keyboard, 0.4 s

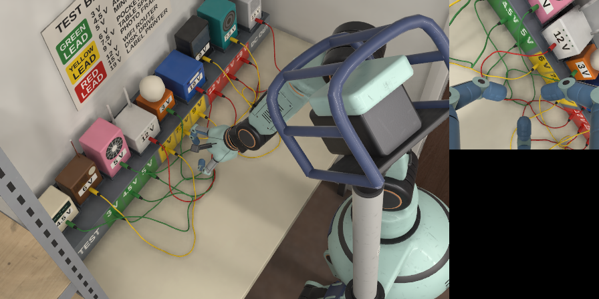R -151 1337 839, -58 77 27, 20 -19 96, 44, tips 0 -30 132, 26 15 133, -26 15 133. Base. Camera 1541, -6 84 53, 100 7 0

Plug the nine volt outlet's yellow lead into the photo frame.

esc
